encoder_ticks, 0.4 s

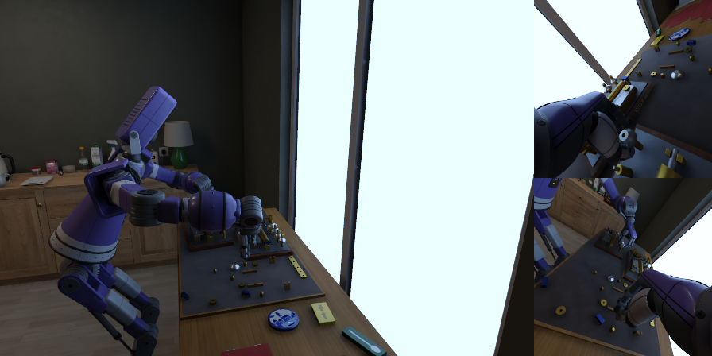R joints 131 74 -109 69 133 -84 -88, 469 -433 204, -1 0 -100, 18 98 0, 0, tips 15 42 124, 24 51 125, 6 50 125, -10 41 61. L joints 77 45 -64 125 39 -72 42, 464 62 107, 3 -1 -100, -86 51 -3, 27, tips 15 -21 124, 24 -64 126, 6 -63 125, -10 -42 56. Torso joints 417. Base. Camera 274 -1424 748, 25 93 -27, 97 -26 0
3535,2885,809,2836,3559,1095,1045,0,15,42,124,24,51,125,6,50,125,-10,41,61,2923,2554,1317,3471,2488,1228,2527,27,15,-21,124,24,-64,126,6,-63,125,-10,-42,56,417,0,0,2048

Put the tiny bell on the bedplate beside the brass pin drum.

3536,2885,810,2837,3558,1094,1045,0,16,45,123,23,49,125,6,49,124,-10,41,60,2920,2555,1310,3466,2482,1237,2529,12,16,-37,121,23,-56,123,6,-56,122,-10,-43,56,417,0,0,2048
